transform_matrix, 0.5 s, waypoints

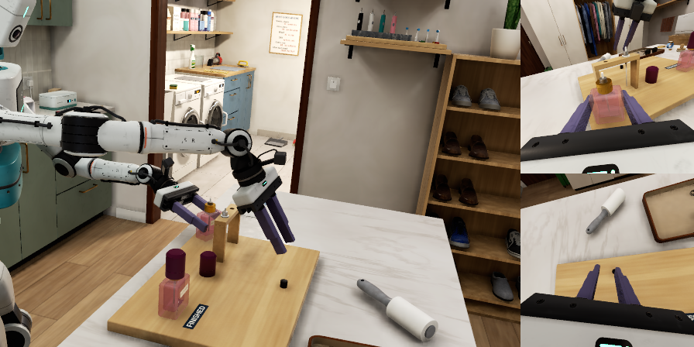R 709 -498 130, 47 -19 -86, -72 -64 -25, 35. L 620 -223 70, 54 -79 -29, -83 -56 0, 66. Camera 244 -1423 603, 37 88 -29, 93 -36 9
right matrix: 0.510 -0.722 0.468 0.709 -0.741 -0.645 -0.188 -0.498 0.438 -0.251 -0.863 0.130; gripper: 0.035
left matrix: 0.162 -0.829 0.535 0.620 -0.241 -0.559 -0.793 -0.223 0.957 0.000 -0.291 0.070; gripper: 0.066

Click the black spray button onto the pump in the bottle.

right matrix: 0.774 -0.359 0.521 0.711 -0.300 -0.933 -0.197 -0.512 0.557 -0.004 -0.830 0.084
left matrix: 0.163 -0.829 0.535 0.620 -0.242 -0.559 -0.793 -0.224 0.957 -0.001 -0.292 0.070; gripper: 0.052
